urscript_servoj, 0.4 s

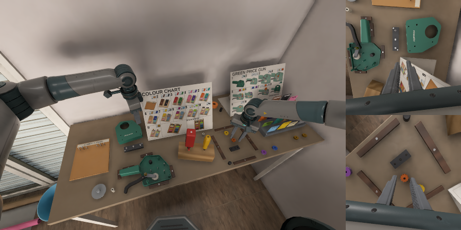R joints 74 55 -109 92 -102 59 -105, 567 -408 35, 0 0 -100, 55 84 0, 36. L joints 80 33 -90 100 80 -86 0, 605 146 200, 0 0 -100, 92 38 0, 18. Torso joints 906. Base. Camera 135 -6 768, 65 -4 -76, -6 -100 0
servoj([1.2951, 0.9565, -1.9021, 1.6022, -1.7817, 1.0258, -1.8264]) # right
rq_move(183) # right
servoj([1.3885, 0.5727, -1.5772, 1.7433, 1.3988, -1.4925, -0.0011]) # left
rq_move(220) # left
set_torso([0.906])
set_base([0.000, 0.000, 0.0000])

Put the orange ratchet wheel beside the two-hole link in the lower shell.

servoj([1.2948, 0.9544, -1.9019, 1.6068, -1.7852, 1.0271, -1.8188]) # right
set_base([0.000, 0.000, -0.0001])
